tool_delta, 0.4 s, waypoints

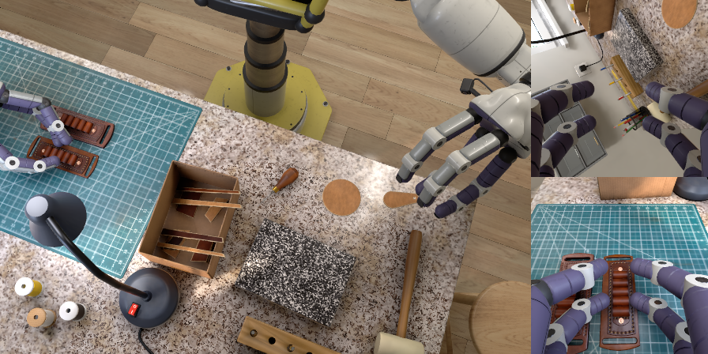R -485 1021 419, 71 66 -25, -34 0 -94, 32, tips 29 -29 235, 29 29 234, -29 29 235, -29 -29 234. L 301 834 262, -68 48 -55, 57 82 2, 75, tips 29 51 235, 29 -50 235, -29 -50 235, -29 50 235. Camera 1072, 0 95 33, 100 0 0

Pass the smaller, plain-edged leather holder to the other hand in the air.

R499500501500500500484t500509500i500491501m500497500r500504500 L505494512495502524501t500500500i500500500m500500500r500500500
